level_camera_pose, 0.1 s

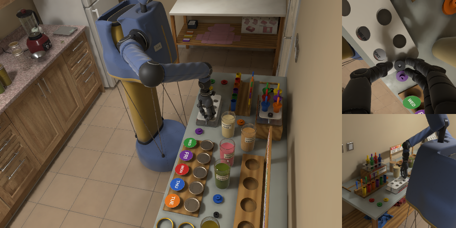R 81 1308 1377, -1 100 0, 60 0 -80, 30, tips 0 -27 177, 15 25 178, -15 26 178. Base. Camera 1397, -8 68 73, 99 11 0
R520827594499600500560500420030t500500500i500500500m500500500 B500500500

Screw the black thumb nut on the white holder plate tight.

R520827594499600500560500420028t500503500i500496500m500496500
